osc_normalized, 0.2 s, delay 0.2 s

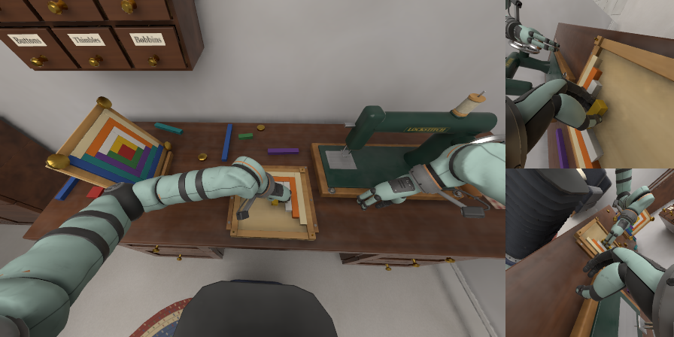R 400 -309 75, 0 0 -100, 0 100 0, 26, tips 13 20 104, 20 59 105, 6 59 105. L 433 -54 27, 29 7 -95, -1 100 8, 15, tips 12 -25 104, 20 -52 105, 5 -54 105. Base. Head 3 41. Camera 202 -4 512, 57 4 -82, 5 -100 -2

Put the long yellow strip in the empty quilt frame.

[0.000, 0.000, 0.000, 0.000, 0.000, 0.000, 0.37, 0.000, 0.000, 0.000, 0.000, 0.000, 0.000, 0.000, 0.000, 0.000, 0.005, 0.000, -0.003, 0.000, 0.000, 0.000, 0.66, -0.012, 0.069, 0.019, 0.006, -0.049, 0.018, 0.001, -0.036, 0.010, 0.000, 0.000, 0.000, 0.000, 0.000]
